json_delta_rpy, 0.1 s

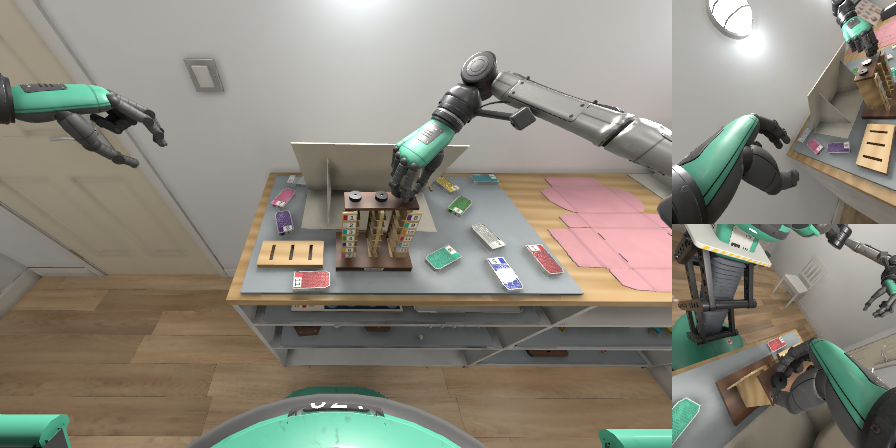R 476 -159 232, 1 3 -100, -52 86 2, 23, tips 15 28 124, 24 66 126, 6 66 126, -10 40 66, -21 39 59. L 467 342 336, 26 -22 -94, -71 61 -34, 42, tips 15 -18 125, 24 -76 126, 6 -76 125, -10 -40 66, -21 -39 60. Base. Head 0 45. Camera 101 0 540, 67 0 -74, 0 -100 0

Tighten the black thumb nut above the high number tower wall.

{"right": {"position": {"x": 0.2, "y": 0.3, "z": -0.2}, "rotation": {"roll": 0.0, "pitch": 0.0, "yaw": 3.2}, "grip": 0.20}}
